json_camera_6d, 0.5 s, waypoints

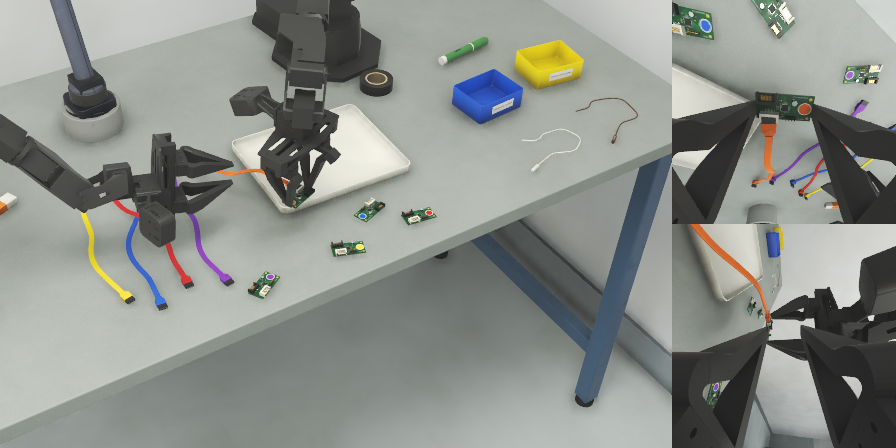R -160 -70 1381, 92 -15 35, 11 -78 -61, 30. L -58 -49 1407, -9 75 65, -53 52 -67, 49. Camera 995, 1 -74 -67
{"right": {"position": [-0.160, -0.070, 1.381], "rotation": [-0.365, -0.606, 0.707, 0.109, -0.782, -0.614], "gripper": 0.030}, "left": {"position": [-0.058, -0.049, 1.407], "rotation": [0.845, 0.407, -0.347, -0.526, 0.520, -0.673], "gripper": 0.049}}

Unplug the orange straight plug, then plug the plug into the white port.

{"right": {"position": [-0.177, -0.072, 1.370], "rotation": [-0.367, -0.605, 0.707, 0.107, -0.782, -0.613], "gripper": 0.030}, "left": {"position": [-0.050, 0.006, 1.435], "rotation": [0.839, 0.400, -0.369, -0.543, 0.561, -0.626], "gripper": 0.044}}
